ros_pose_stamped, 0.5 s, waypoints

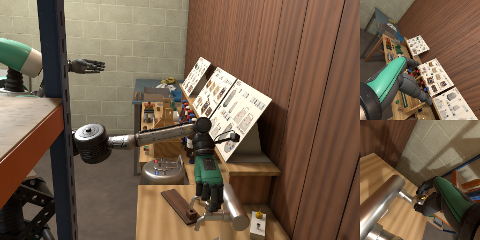R 384 -785 1015, 0 0 -100, -48 -88 0, 26, tips 13 26 124, 24 66 125, 7 67 126, -10 40 60, -21 40 54. L 475 147 1277, 72 -69 -8, -69 -72 2, 96, tips 15 12 123, 21 -106 124, 4 -106 125, -13 -107 122, -28 -104 102. Base. Camera -159 -1253 1494, 62 72 -31, 77 -64 6
right_pose: {position: {x: 0.3843, y: -0.7847, z: 1.0150}, orientation: {x: -0.969, y: 0.245, z: 0.001, w: 0.001}}
right_gripper: {position: 0.0257}
right_thumb: {thumb_x: 0.0127, thumb_y: 0.0258, thumb_z: 0.1243}
right_index: {index_x: 0.0237, index_y: 0.0659, index_z: 0.1253}
right_middle: {middle_x: 0.0069, middle_y: 0.0670, middle_z: 0.1257}
right_ring: {ring_x: -0.0096, ring_y: 0.0402, ring_z: 0.0600}
right_little: {little_x: -0.0215, little_y: 0.0397, little_z: 0.0542}
left_pose: {position: {x: 0.4749, y: 0.1466, z: 1.2769}, orientation: {x: 0.684, y: -0.268, z: 0.626, w: 0.261}}
left_gripper: {position: 0.0960}
left_thumb: {thumb_x: 0.0150, thumb_y: 0.0120, thumb_z: 0.1231}
left_index: {index_x: 0.0211, index_y: -0.1057, index_z: 0.1242}
left_middle: {middle_x: 0.0040, middle_y: -0.1062, middle_z: 0.1253}
left_ring: {ring_x: -0.0126, ring_y: -0.1069, ring_z: 0.1215}
left_little: {little_x: -0.0281, little_y: -0.1044, little_z: 0.1022}
base: {forward: 0.0000, left: 0.0000, turn_left: 0.000}

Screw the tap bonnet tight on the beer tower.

right_pose: {position: {x: 0.3844, y: -0.7835, z: 1.0147}, orientation: {x: -0.997, y: -0.073, z: 0.003, w: 0.000}}
right_gripper: {position: 0.0319}
right_thumb: {thumb_x: 0.0131, thumb_y: 0.0229, thumb_z: 0.1243}
right_index: {index_x: 0.0237, index_y: 0.0690, index_z: 0.1252}
right_middle: {middle_x: 0.0067, middle_y: 0.0690, middle_z: 0.1248}
right_ring: {ring_x: -0.0099, ring_y: 0.0404, ring_z: 0.0608}
right_little: {little_x: -0.0206, little_y: 0.0396, little_z: 0.0549}
left_pose: {position: {x: 0.4744, y: 0.1465, z: 1.2771}, orientation: {x: 0.683, y: -0.268, z: 0.627, w: 0.262}}
base: {forward: -0.0004, left: 0.0004, turn_left: 0.001}
